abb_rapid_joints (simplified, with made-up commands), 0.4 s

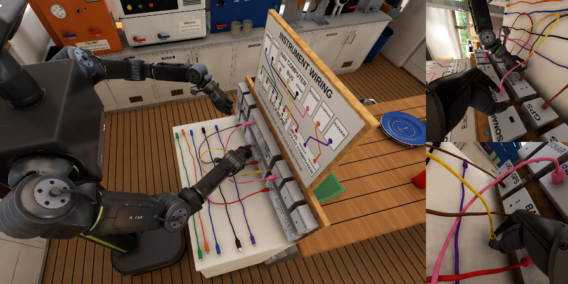R joints 36 2 -45 55 36 -37 -28, 596 39 824, 22 0 -98, 58 80 13, 2, tips 13 29 104, 13 51 105, 5 37 61, -8 34 55, -18 33 49. L joints 30 48 -34 104 71 -47 -76, 567 188 1013, 70 0 -72, 1 100 0, 14, tips 13 -20 105, 13 -58 105, 5 -37 63, -8 -34 56, -18 -33 50. Torso joints 830. Base. Camera 353 -406 1661, 13 56 -82, 97 -24 -1
T_ROB_R: MoveAbsJ [36.0,1.6,-45.1,54.8,35.7,-37.0,-27.7], v10, fine, tool0;
T_ROB_R: g_MoveTo 1.8;
T_ROB_R: Set_thumb [12.6,29.4,104.3];
T_ROB_R: Set_index [13.1,50.7,105.0];
T_ROB_R: Set_middle [4.9,37.0,61.4];
T_ROB_R: Set_ring [-8.4,34.0,54.6];
T_ROB_R: Set_little [-17.7,33.0,49.3];
T_ROB_L: MoveAbsJ [29.5,47.9,-34.4,104.3,70.6,-47.3,-76.4], v10, fine, tool0;
T_ROB_L: g_MoveTo 14.3;
T_ROB_L: Set_thumb [13.1,-20.2,104.6];
T_ROB_L: Set_index [12.9,-57.6,105.2];
T_ROB_L: Set_middle [4.9,-36.5,62.8];
T_ROB_L: Set_ring [-8.2,-33.8,55.5];
T_ROB_L: Set_little [-17.8,-32.9,50.2];
Set_torso [830.4];
Set_base [0.0,0.0,0.0];

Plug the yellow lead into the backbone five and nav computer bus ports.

T_ROB_R: MoveAbsJ [34.0,5.1,-45.1,67.2,31.1,-43.5,-23.2], v150, fine, tool0;
T_ROB_R: g_MoveTo 0.0;
T_ROB_R: Set_thumb [15.5,51.4,94.7];
T_ROB_R: Set_index [16.9,29.4,95.3];
T_ROB_R: Set_middle [5.0,37.1,57.3];
T_ROB_R: Set_ring [-8.4,34.0,51.5];
T_ROB_R: Set_little [-17.6,33.0,46.5];
T_ROB_L: MoveAbsJ [29.4,47.9,-34.5,104.6,70.3,-47.3,-76.1], v10, fine, tool0;
T_ROB_L: g_MoveTo 14.4;
T_ROB_L: Set_thumb [13.1,-20.1,104.6];
T_ROB_L: Set_index [12.9,-58.2,105.8];
T_ROB_L: Set_middle [4.8,-36.5,62.8];
T_ROB_L: Set_ring [-8.3,-33.9,55.1];
T_ROB_L: Set_little [-17.5,-33.0,50.4];
